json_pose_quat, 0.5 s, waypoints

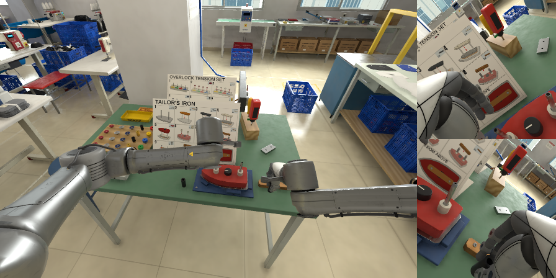R 593 -171 93, 0 0 -100, 100 0 0, 9, tips 16 36 134, 26 61 135, 6 61 135, -11 47 60. L 662 51 158, 0 0 -100, -100 0 0, 37, tips 14 -24 134, 26 -77 135, 7 -77 135, -11 -43 71. Base. Head 8 40. Camera 141 11 688, 75 11 -65, 14 -99 0
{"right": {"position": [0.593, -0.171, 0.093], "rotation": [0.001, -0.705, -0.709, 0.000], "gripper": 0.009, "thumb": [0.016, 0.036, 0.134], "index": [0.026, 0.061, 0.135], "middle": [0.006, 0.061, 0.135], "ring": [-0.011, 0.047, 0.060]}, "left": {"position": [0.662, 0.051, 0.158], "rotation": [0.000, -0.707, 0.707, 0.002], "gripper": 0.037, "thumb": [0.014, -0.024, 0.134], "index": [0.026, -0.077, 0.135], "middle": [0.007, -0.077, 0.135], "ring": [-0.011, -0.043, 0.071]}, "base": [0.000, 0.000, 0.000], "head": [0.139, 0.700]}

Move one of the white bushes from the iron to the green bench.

{"right": {"position": [0.593, -0.171, 0.090], "rotation": [0.001, -0.706, -0.709, -0.004], "gripper": 0.000, "thumb": [0.014, 0.051, 0.129], "index": [0.024, 0.054, 0.132], "middle": [0.006, 0.053, 0.131]}, "left": {"position": [0.663, 0.050, 0.085], "rotation": [0.000, -0.706, 0.709, -0.002], "gripper": 0.034, "thumb": [0.014, -0.026, 0.134], "index": [0.026, -0.074, 0.135], "middle": [0.007, -0.075, 0.135]}}
